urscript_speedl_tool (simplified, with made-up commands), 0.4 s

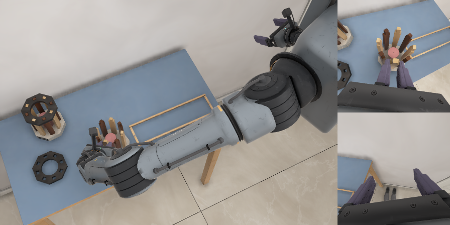R 396 1206 950, -44 62 65, 75 -15 65, 94. L -202 1326 525, 7 78 62, 99 0 -11, 20. Base. Camera 1493, 2 90 45, 100 -2 0

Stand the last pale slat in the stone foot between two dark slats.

right: speedl(in_tool([0.000, 0.000, 0.000, 0.00, 0.00, 0.00]), a=5)
right: rq_move(0)
left: speedl(in_tool([-0.008, -0.001, 0.020, 0.00, 0.00, 0.00]), a=5)
left: rq_move(255)
set_base([0.000, 0.000, 0.000])
